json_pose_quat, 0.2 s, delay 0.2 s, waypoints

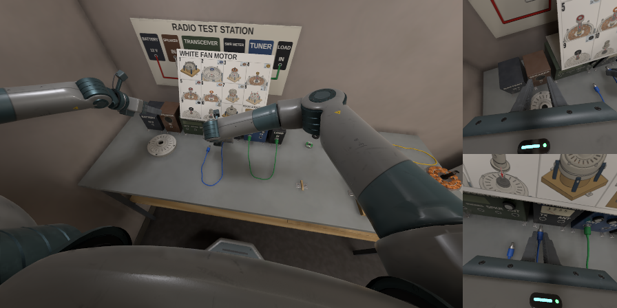R 652 138 51, 57 0 -82, 0 -100 0, 15. L 650 458 200, 65 -11 -75, -18 -98 0, 37. Base. Camera 128 15 663, 58 9 -81, 15 -99 0
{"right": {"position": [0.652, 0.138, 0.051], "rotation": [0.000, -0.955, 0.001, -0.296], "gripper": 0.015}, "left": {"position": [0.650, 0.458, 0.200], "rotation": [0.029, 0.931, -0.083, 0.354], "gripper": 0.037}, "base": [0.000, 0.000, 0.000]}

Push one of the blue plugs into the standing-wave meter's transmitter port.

{"right": {"position": [0.677, 0.135, 0.051], "rotation": [0.000, -0.962, 0.000, -0.274], "gripper": 0.000}, "left": {"position": [0.650, 0.457, 0.200]}, "base": [0.000, 0.000, 0.001]}
